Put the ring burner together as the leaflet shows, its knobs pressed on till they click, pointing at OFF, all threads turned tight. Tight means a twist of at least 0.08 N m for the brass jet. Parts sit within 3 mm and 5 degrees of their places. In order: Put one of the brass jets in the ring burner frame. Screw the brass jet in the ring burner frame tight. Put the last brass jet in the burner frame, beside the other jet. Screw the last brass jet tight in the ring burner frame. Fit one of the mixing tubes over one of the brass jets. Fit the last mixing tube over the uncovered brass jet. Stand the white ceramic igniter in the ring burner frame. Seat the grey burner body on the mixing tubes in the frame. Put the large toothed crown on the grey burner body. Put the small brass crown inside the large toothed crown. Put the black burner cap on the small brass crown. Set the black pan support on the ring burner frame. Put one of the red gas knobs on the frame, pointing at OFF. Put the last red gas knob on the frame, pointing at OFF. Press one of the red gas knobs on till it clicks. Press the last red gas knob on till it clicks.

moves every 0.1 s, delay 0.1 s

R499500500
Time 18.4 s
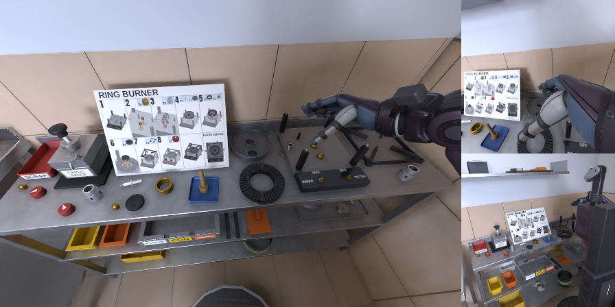C548 R542562325425565511507491599080t513490603i518589604m503590605r489590602l476588586e609575255

R499498500
R498492500e500492499
R498484499e500484499
R498477499e501477499
R499473499e500476501
R499470500e500474502
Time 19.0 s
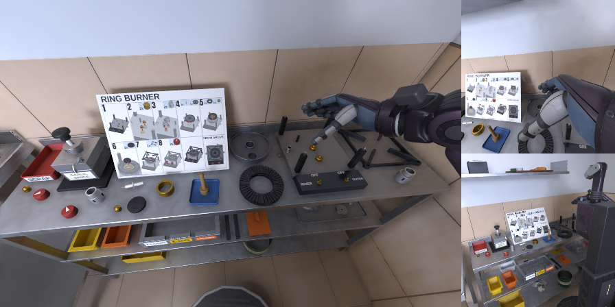C548 R542562325425565511507491599080t513490603i518589604m503590605r489590602l476588586e609574255

R499473500e500475500
R498476500e500476499
R498476500e500476499
R499474500e500474499
R499473500e501473499
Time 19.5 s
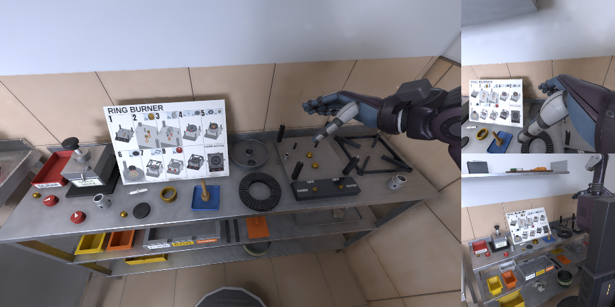C548 R542560325425565511507491599080t513490603i518589604m503590605r489590602l476588586e609575256

R499475500e501475498
R498475500e501475499
R498478500e501477498
R498482499e501479496
R499491499e500487496
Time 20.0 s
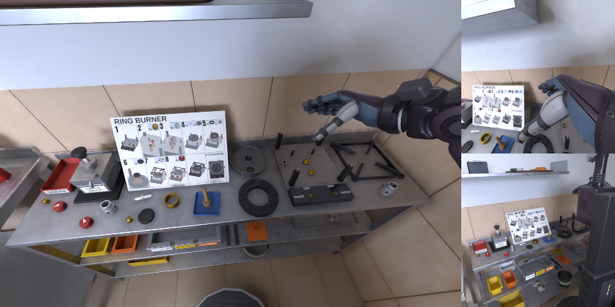C548 R542560325425565511507491599080t513490603i518589604m503590605r489590602l476588586e609573256

Re500494497
hold
hold
hold
R500499486
R502499473
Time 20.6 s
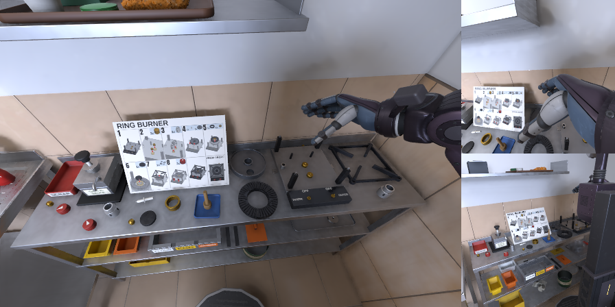C548 R542562325425565511507491599080t513490603i518589604m503590605r489590602l476588586e609575255

R503499465
R502499468
R499499480
hold
hold
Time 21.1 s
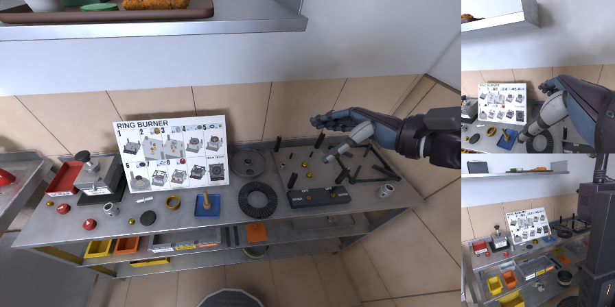C548 R543562313425565512508491599080t513490603i518589604m503590605r489590602l476588586e614567240

hold
hold
hold
hold
R497499500
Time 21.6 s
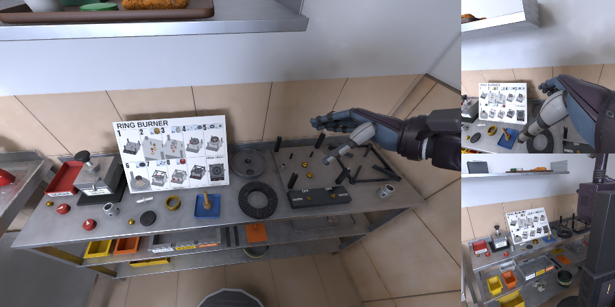C548 R543562313425565511507491599080t513490603i518589604m503590605r489590602l476588586e615566240

hold
hold
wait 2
Rr500499500
Ri501500500m501500500r500483501l501493503
Ri502500500r501456489l503469505
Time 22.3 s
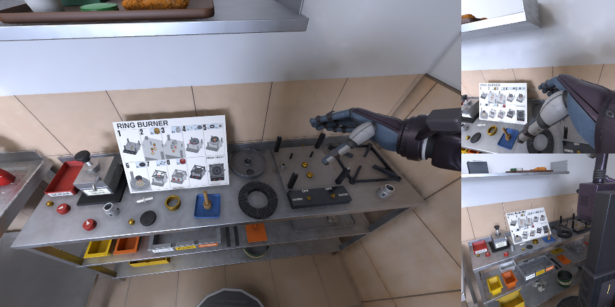C548 R543562313425565511507491599080t513490603i518589604m503590605r489589602l476588586e615566240

Rm502500500r502447464l506449489
Rr502464455l505454464
Rr501487466l505477460
Rl501497476
Rr500500496l499501492
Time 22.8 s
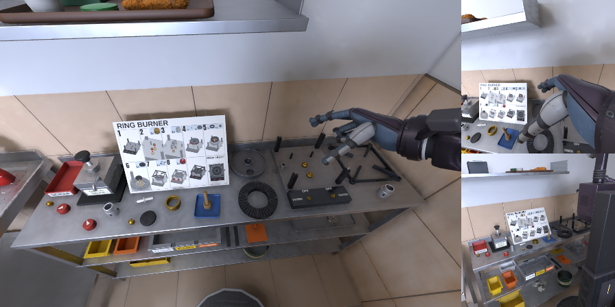C548 R543562313425565511507491599080t513490603i520589604m505590605r491534558l483532554e615566240

Rr500500498 B500500501
B501500509
Rl500500499 B503500523
B505501540
B506501554
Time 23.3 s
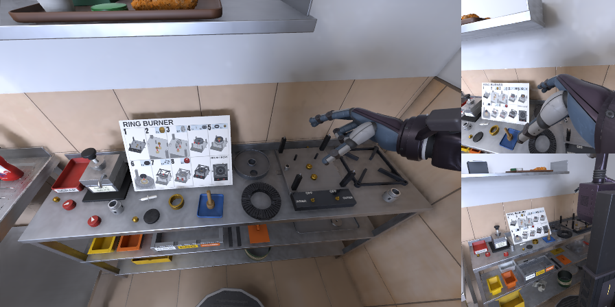C548 R543561313425565512507491599080t513489603i520589604m505590605r491533556l482533551e614567241

B508501565
B509501571
B509502573
B508502570
B507501562
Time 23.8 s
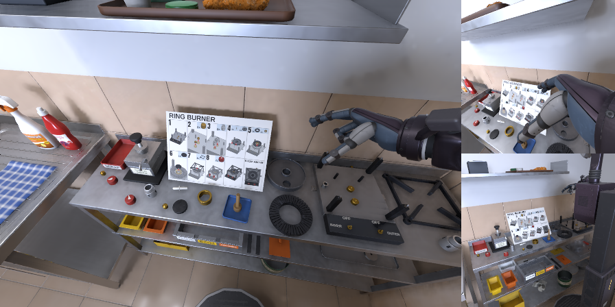C548 R543562313425565511507491599080t513489603i520589604m505590605r491533556l482533550e615566236

B506501550
B504501536
B502500519
hold
hold
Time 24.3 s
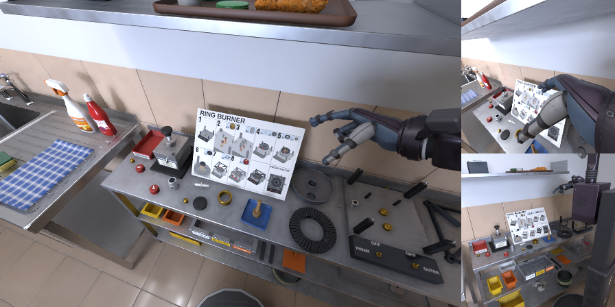C548 R543562313425565511507491599080t513489603i520589604m505590605r491533556l482533550e615566239

hold
hold
hold
R491507503500499498500t500501500i500499500m500499500
R483516505500498496500i500497501m500499500
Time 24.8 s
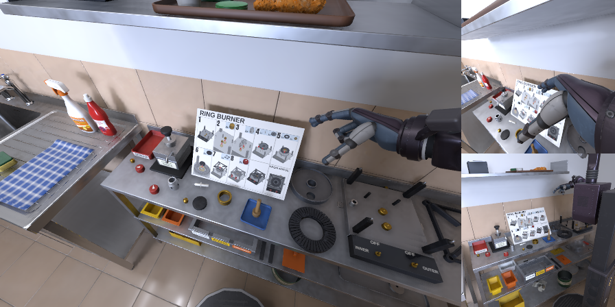C548 R543562313425565511507491599080t513489603i520589604m505590605r491533556l482533550e615566240

R472526508501496493500t500511503i500492502m500494501r500500499l501500499
R465534510501495491500t500504501i500496501m500495500r500501500l501500500
R459539511501494489500t500509502i500496501m500498500
R458541511501494489500t500501499i500499499m500497499
R457541511501494489500t500510501i500496500m500495500r500500499l500500499e472529539
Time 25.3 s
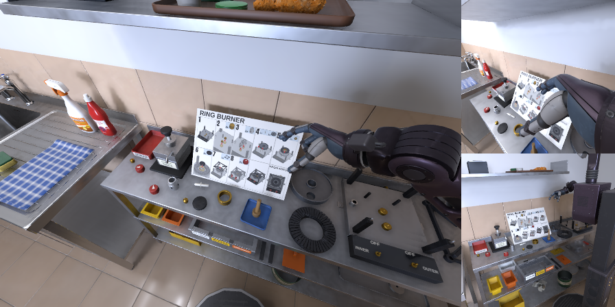C548 R531574316432573507500490599074t513497605i520583606m505585606r492534555l482533550e609578254

R457542510501494489500t501525500i500488501m500487500r500500497l500500498e472522536
R457542510502494488500t500505500i500497500m500496500r500499500l500500499e473514534
R458542510502495488500t501516498i500491500m500490499r500500499l500500499e472512532
R457542511502495488500t499495499i500501499m500498500r500500501l500500501e470509532
R458542511501494489500t499491499m500499500r500500501e469510529
